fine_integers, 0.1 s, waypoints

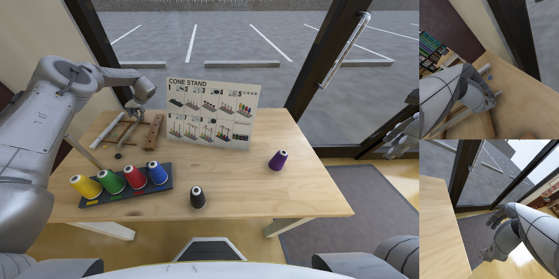R 364 -499 252, -1 0 -100, 64 -77 0, 60, tips 12 12 134, 26 89 136, 7 89 135, -11 43 71. L 785 400 24, 1 5 -100, -17 -98 -5, 1, tips 16 -37 134, 18 -60 136, 7 -47 73, -11 -44 64. Base. Camera 134 -3 548, 67 -1 -74, -2 -100 0
36423,-49894,25197,-29527,-10718,87,6047,1229,1228,13413,2557,8915,13576,686,8875,13503,-1065,4334,7104,78489,39986,2417,-30788,2575,-144,95,1625,-3667,13433,1783,-6020,13574,670,-4743,7273,-1090,-4385,6419,0,0,0

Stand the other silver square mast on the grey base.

36403,-49831,25232,-29481,-10956,51,6044,1222,1286,13414,2556,8932,13576,684,8884,13501,-1067,4333,7114,78484,39986,2434,-30816,2513,-117,18,1708,-4509,13109,1940,-5076,13264,666,-4737,7141,-1089,-4457,6306,3,0,-5
